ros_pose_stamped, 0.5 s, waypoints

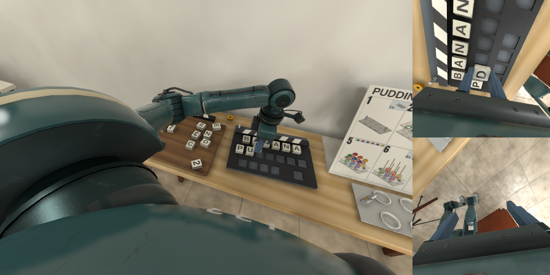R 307 -301 246, 0 1 -100, 0 -100 -1, 110. L 479 184 70, -1 3 -100, -88 -48 0, 33. Base. Head 45 47. Camera 86 55 508, 48 48 -73, 70 -71 0
right_pose: {position: {x: 0.3071, y: -0.3006, z: 0.2458}, orientation: {x: -1.000, y: 0.000, z: -0.001, w: 0.003}}
right_gripper: {position: 0.1100}
left_pose: {position: {x: 0.4787, y: 0.1841, z: 0.0696}, orientation: {x: -0.859, y: 0.512, z: 0.013, w: 0.009}}
left_gripper: {position: 0.0332}
base: {forward: 0.0000, left: 0.0000, turn_left: 0.000}
head: {pan: 0.782, tilt: 0.826}

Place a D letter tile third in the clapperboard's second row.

right_pose: {position: {x: 0.3068, y: -0.3003, z: 0.2460}, orientation: {x: -1.000, y: 0.001, z: 0.000, w: 0.001}}
left_pose: {position: {x: 0.4904, y: 0.1715, z: 0.0531}, orientation: {x: -0.860, y: 0.511, z: 0.009, w: 0.009}}
left_gripper: {position: 0.0282}
base: {forward: -0.0001, left: 0.0001, turn_left: 0.000}
